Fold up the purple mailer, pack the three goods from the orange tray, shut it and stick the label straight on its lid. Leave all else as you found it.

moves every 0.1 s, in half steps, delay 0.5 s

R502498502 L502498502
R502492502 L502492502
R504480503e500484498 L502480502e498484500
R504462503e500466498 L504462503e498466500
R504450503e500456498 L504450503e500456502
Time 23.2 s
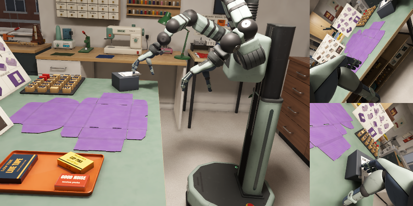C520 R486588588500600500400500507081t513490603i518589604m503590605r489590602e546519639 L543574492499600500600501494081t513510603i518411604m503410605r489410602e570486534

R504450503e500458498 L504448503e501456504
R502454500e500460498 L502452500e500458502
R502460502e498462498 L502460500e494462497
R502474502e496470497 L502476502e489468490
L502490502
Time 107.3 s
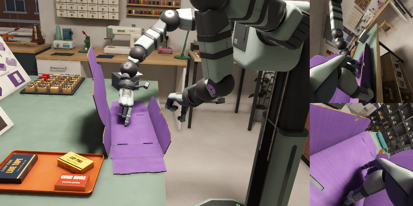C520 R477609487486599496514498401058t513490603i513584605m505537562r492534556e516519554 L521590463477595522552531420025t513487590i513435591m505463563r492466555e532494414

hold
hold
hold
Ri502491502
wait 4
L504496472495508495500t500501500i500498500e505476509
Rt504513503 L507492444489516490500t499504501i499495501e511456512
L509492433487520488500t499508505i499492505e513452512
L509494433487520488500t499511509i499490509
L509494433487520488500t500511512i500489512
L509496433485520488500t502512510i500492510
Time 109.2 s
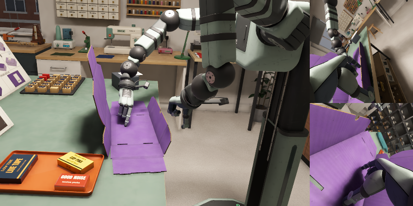C520 R477609487485599496514498401058t513490603i513584605m505537562r492534556e516519554 L523588444491599513539516409045t512500601i512421602m505463563r492466555e535482417

Rt503512503 L496558469488506496500
L498536484
Rt503511503 L499512496
hold
Rt503510503
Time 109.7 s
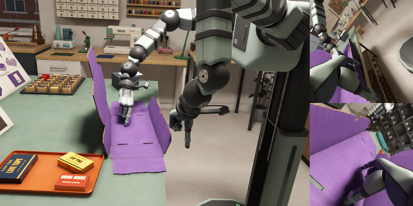C520 R477609487485599496514498401058t513490603i513584605m505537562r492534556e516519554 L524596429500600501528501404060t513510603i512411604m505463563r492466555e533489416

Ri501491502
hold
hold
hold
hold
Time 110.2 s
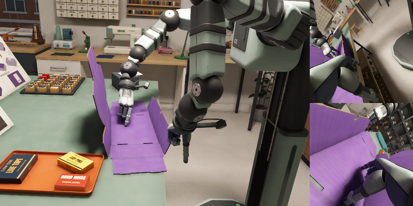C520 R477609487485599496514498401058t513490603i513583605m505537562r492534556e516520555 L524603425501600497526497404061t513510603i513411604m505463563r492466555e531493415

Ri502492501
Ri502493501
hold
Rt504510503
Ri502492502
hold
Ri502491502
hold
hold
Lm500501499
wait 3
Rt504509503
Lm500499501
hold
Rt504508502
hold
hold
Lr499500501
hold
hold
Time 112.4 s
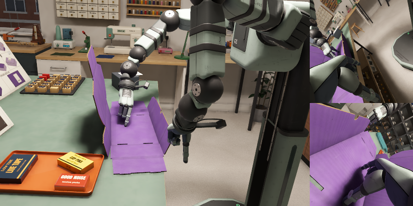C520 R477609487486599496514498401058t513489603i513583605m505537562r492534556e516520555 L523603425501600497526497404061t513510603i513411604m505464562r492466555e531493415

Ri501492502
Rt503510503
hold
Ri501492501
Ri501493501 Lr501500500
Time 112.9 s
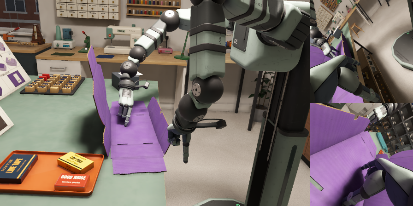C520 R477609487486599496514498401059t513489603i513583606m505537562r492534556e516520555 L523603425501600497526497404061t513510603i513411604m505463562r491466556e531493415

Ri502494501 Lr501500499
Rt504510503 L500500502
hold
hold
hold
hold
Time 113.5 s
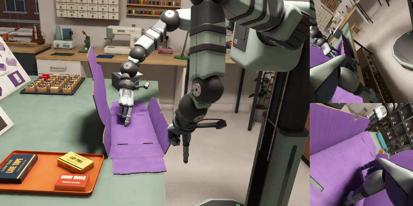C520 R477609487486599496514498401058t512489603i513583605m505537562r492534556e516520555 L523603425501600497526497404061t513510603i513411604m505463562r492466556e531493415

hold
hold
Ri502492502
hold
Lr500500501
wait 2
Ri501493501
Lr499499500
Ri501494501 L496498499
L479492493
L459484486
Ri502493501 L449480489
L446480499
Rt504509502 L448480511500502498500r501501500
Ri502492502 L450480524501500496500
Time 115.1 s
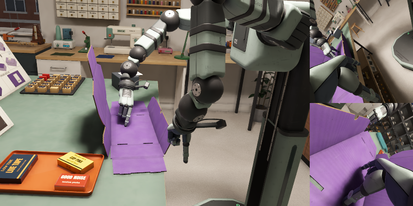C520 R477609487486599496514498401058t513490603i513583605m505537562r492534556e516520555 L523602425501600497526497404061t513510603i513411604m505463563r491466556e532492415

Ri502491502 L454484538501500494500
L461488547501500492500
L473494553504500486500
Ri501492502 L484498556504498484500i499497499
L498504558504498484500
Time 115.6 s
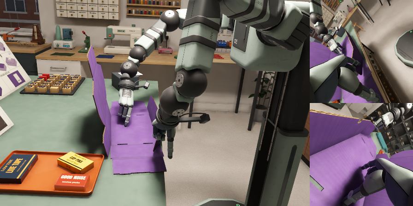C520 R477609487486599496514498401059t513489603i513583605m505537562r492534556e516520555 L510597424502600497526497403060t513510603i513412604m505463563r491466556e531490417

L509508556504500486500i500497499
Rt503511503 L509508536503500490500
L505502509500500498500
L492494467496500514500
L486486427492500527500
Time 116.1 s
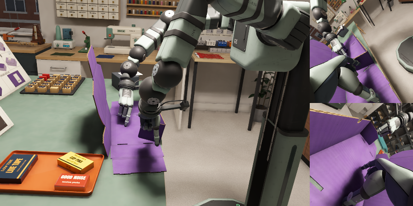C520 R477609487486599496514498401059t513489603i513583605m505537562r492534556e516519555 L503595437512599499526496404060t513510603i512412604m505463563r492466556e529490424

L491490404492500529500
Ri502493501 L494498398492502527500i500501500
L481506401493500523500
L462510410493498521500
Rt504511503 L442514422493494521500
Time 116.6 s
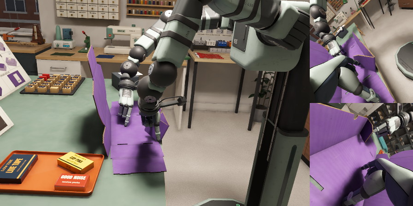C520 R477609487486599496514498401058t513489603i513583606m505537562r492534556e516519554 L503596438511599499526496404061t513510603i512410603m505463563r492466556e529489423

L426514436493492523500
Rt504510503i502492502 L415514454491492525500
Rt504510502 L407514469491490523500
Rt503509502i501491502 L403514487494490517500
L404514505494492511500
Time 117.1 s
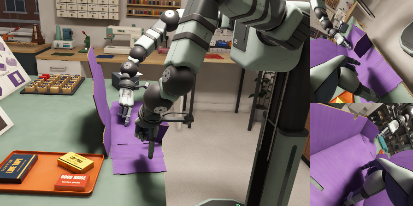C520 R477609487485599496514498401058t512489603i513583605m505537562r492534556e516519555 L496596413489599493527496404061t513510603i513411603m505463563r492466556e534495410

L433510548489496505500
Rt504508502 L467504578486498498500
L489498565488500498500
hold
Rt504508502
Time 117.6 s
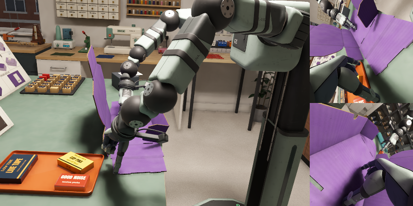C520 R477609487485599496514498401058t513489603i513583605m505537562r492534556e516519555 L471599403472595486536496407061t513510603i513411603m505463563r492466556e533509407

Rt504507501i502492501
Ri502493501
Rt504506501
hold
Rt503505501i501491502
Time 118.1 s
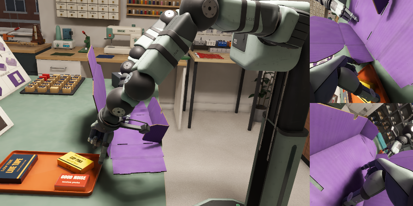C520 R477609487486599496514498401058t513489603i513582606m505537562r492534556e516519555 L465600414472593478537489408061t513510603i513411603m505463563r492466556e528505417

Rt503504500
L512498502
L533498496500502500500
Rt503505501 L551498497500504500500
L559500500500504500500
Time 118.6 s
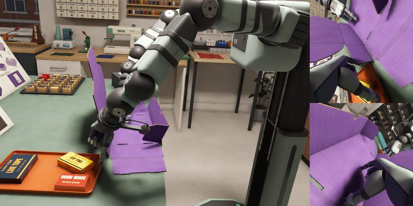C520 R477609487485599496514498401058t513489603i513583605m505537562r492534556e516519554 L465600414472593478537490408061t513510603i513411603m505463563r492466556e528505417

L557498510500504500500i501500500
L552496521
L544494534i501500500
L534490547498504502500
Rt504505501 L523486554497508508500i501500500
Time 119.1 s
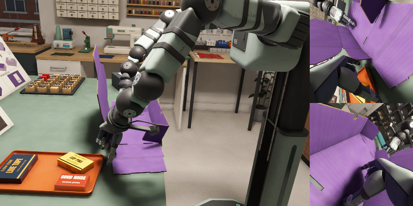C520 R477609487486599496514498401059t513489602i513583605m505537562r492534556e516519555 L474600413471593479535490407061t513510603i512411603m505463563r492466556e529500417

L509484556500510512500i501502500
L498488556502510516500i501503501
L489494555506510517500i501503501
L481500554506508517500i500503501
L473506549502506514500i500503501
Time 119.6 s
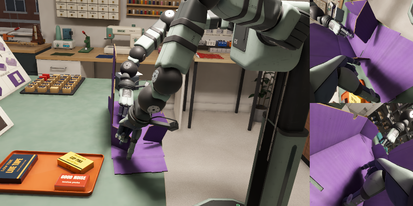C520 R477609487486599496514498401058t513489602i513583606m505537562r492534556e516519555 L484598422468592479532489406060t513510603i513412604m505463563r492466556e529492422

L474506541498502512500
L483504524i500501500
L503498496501500496500
L525492463503500480500
Rt504505501 L535488436502498468500
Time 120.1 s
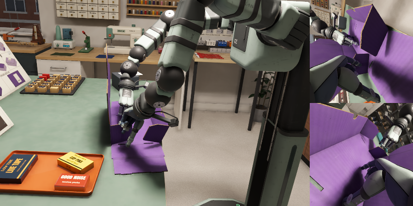C520 R477609487486599496514498401058t513489602i513583606m505537562r492534556e516519555 L481597436454587484526497403057t513510603i514419606m505463563r492466556e527493426

Ri500492501 L529488421499498464500
L517492432498498469500i499493499
L507496465498498482500i499491498
L501500490
hold
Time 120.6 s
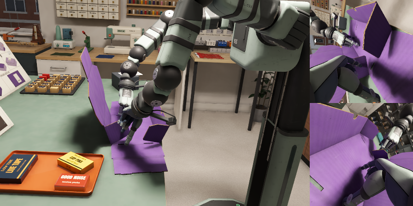C520 R477609487486599496514498401058t513489602i513583606m505537562r492534556e516519554 L483596432462591485526494404056t513511603i514421606m505463563r492466556e528491425

hold
Li500499500
hold
hold
hold
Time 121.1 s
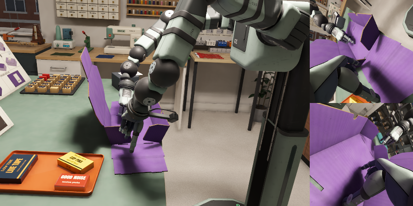C520 R477609487486599496514498401058t513489602i513583605m505537562r492534556e516519554 L486595422476596483526490404061t513511603i513412604m505463563r492466556e529491422

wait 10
Ri501492502
hold
hold
hold
hold
hold
Ri501493501
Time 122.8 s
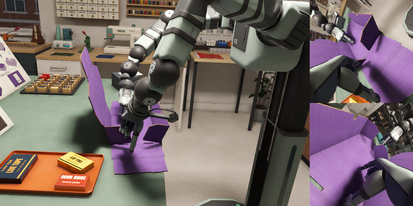C520 R477609487486599496514498401058t513489602i513583605m505537562r492534556e516519554 L486595423476596483526490404061t513510603i513411604m505463563r492466556e529491422

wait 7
Ri501492502
Ri500492502
hold
hold
hold
Ri501493501
Ri501494501 Lt500498501
Ri501495501 L503500494502498498500t500492501i500503501
L508502483509496495500t500489497i500507501
L513504476513492494500t500489494i500510498
Ri500495501 L516504472515490492500t501491494i500511494
L516504472515492492500i500510489
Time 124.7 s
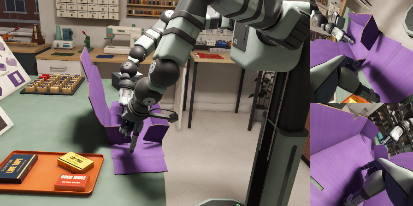C520 R477609487486599496514498401058t513489602i513583606m505537562r492534556e516519554 L486595423476596483526490404061t513510603i513411604m505463563r492466556e529491422

L516504474515492494500i500509488
L516506474513490494500t494508494i500509492
Ri500496501 L514506474513490492500t497506491i500503497
L513508476513492492500t499502488i501503499
L513512476513490494500t500496491
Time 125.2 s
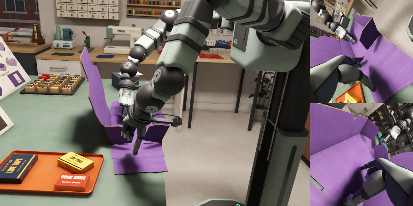C520 R477609487486599496514498401058t513489602i513583606m505537562r492534556e516519554 L489596417483598492532498405032t518489604i513426599m505463563r492466556e532494413

L511518479511490495500t500496494i500502500
Ri501497500 L508522483508490497500t500496496
L504528488504490497500t500496498
L501530494500490498500t500499500i500502499
L500524498t500498500i500500499
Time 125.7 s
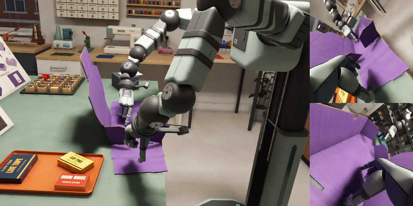C520 R477609487486599496514498401058t512489602i513583606m505537562r492534556e516519554 L493599410489599504540508409032t513493594i513434591m505463563r492466556e537501403

Li500499500
Ri500495501
hold
Ri500494502
Ri501493502
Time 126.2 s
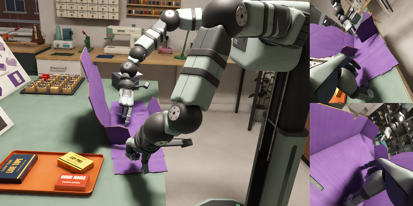C520 R477609487486599496514498401058t513489602i513584605m505537562r492534556e516519554 L494605407491599507547510412026t513488591i513436591m505463563r492466556e538508399

Ri501492502
L500498502
hold
hold
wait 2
Ri500492501
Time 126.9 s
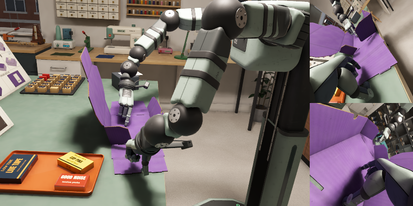C520 R477609487486599496514498401058t513489602i513583605m505537562r492534556e516519554 L494605407491599506547510412026t513487591i513434591m505463563r492466556e538508399

hold
L500500502
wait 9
Ri501492502
hold
hold
L499510506500498500500
L499518508
L499524510
L499522510
L499514506
Ri501493501
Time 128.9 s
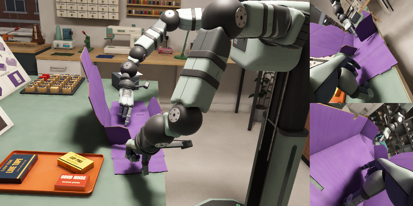C520 R477609487486599496514498401058t513489602i513583606m505537562r492534556e516519554 L494606407491599506547510413026t513487591i513434591m505463563r492466556e538508399

L500504502
hold
hold
hold
hold
Ri501492502 L500504502502500500500
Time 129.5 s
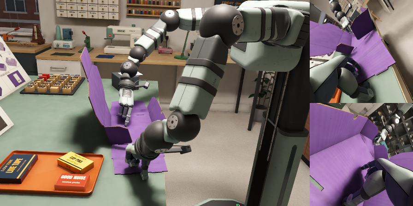C520 R477609487485599496514498401058t513489602i513583605m505537562r492534556e516519554 L494610409490599506548510413025t513487590i513434591m505463563r492466556e538511400

hold
L499504506
L498504514
L497506522
L497506522
Ri501493501 L498502518508500503500t501500501
L498496514519500511500
Ri501494501 L499488510528500516500t503498500
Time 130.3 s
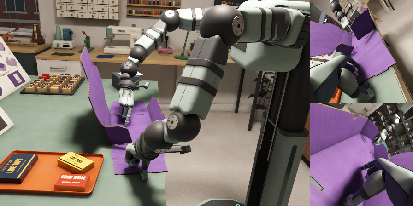C520 R477609487485599496514498401058t513489602i513583606m505537562r492534556e516520554 L493610410490599507548511413025t513487590i513434591m505463563r492466556e537511400

Ri500494501 L499482508532500516500t503496500
L499476508530500516500t504495499
L499470510526500516500t504494498
L498462514520500513500t504493498
L497458520517500508500t504492497
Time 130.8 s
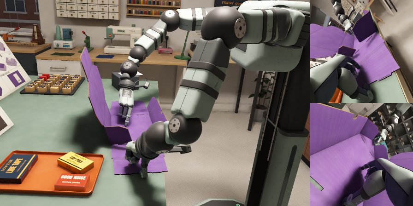C520 R477609487486599496514498401058t513489602i513583605m505537562r492534556e516520555 L493609412485597516547522414029t511490592i513434591m505463563r492466556e540515397

L494450531511500506500e510472487
L493444539508500503500t504493497e505450491
Ri501493501 L493450539506500503500
L497476524
Lt502499500
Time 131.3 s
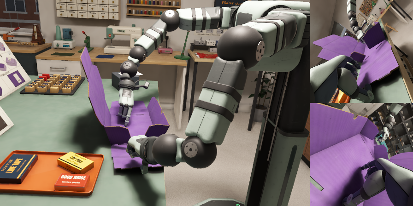C520 R477609487486599496514498401058t513489602i513582605m505537562r492534556e516520555 L493601412474590535543543421028t513489591i513434591m505463563r492466556e547520391

hold
Ri501492502 L500498500t500501501
L500498502t499502501
Lt498502501
Lt497502501
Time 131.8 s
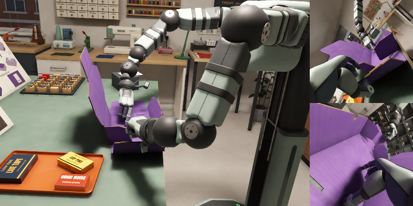C520 R477609487486599496514498401058t513489602i513583605m505537562r492534556e516519554 L492592419473588539542547422021t517483588i513434591m505463563r492466556e547511390

hold
Lt498502501
hold
hold
Ri500493501 Lt499500500
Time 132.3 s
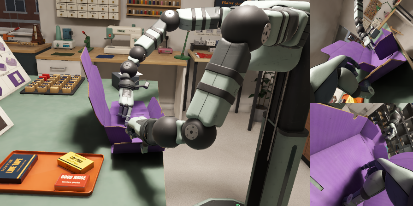C520 R477609487486599496514498401058t513489602i513583606m505537562r492534556e516519555 L492592418473588539542547423024t515485590i513434591m505463563r492466556e547511390

L499496506
L494476527
L489452549
L485442565
L485444569t501499500
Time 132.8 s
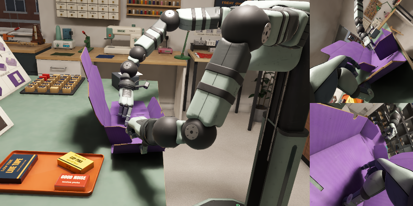C520 R477609487486599496514498401058t513489602i513583606m505537562r492534556e516519555 L492592418473588539542547423026t513488591i513434591m505463563r492466556e547511390

L484454573
L484462577t502499499
Ri501492502 L483476582493500495500
L483490584485500490500
L485504579479500489500t501499500
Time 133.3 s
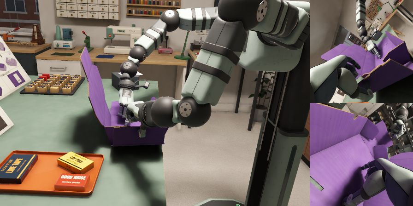C520 R477609487486599496514498401058t513489602i513583605m505537562r492534556e516519554 L490581430473588539542547422026t513487591i513434591m505463563r492466556e544498395

L487512569479500489500t501499500
Ri501493501 L489520553481500489500t502500500
Ri501494501 L492526541485500492500
L494532531489500492500t502500500
Ri501494501 L494534529489500492500
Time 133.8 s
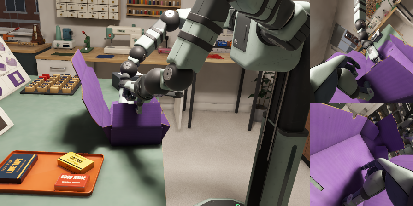C520 R477609487486599496514498401058t513489602i513582606m505537562r492534556e516519554 L486576450477593530544538419025t514487590i513434591m505463563r492466556e537486409

L495536524489500494500
Ri501495501 L498536518489500494500t500501500
L499534510491500495500
Ri501494501 L499530504492500497500t501502501
L500524500496500497500
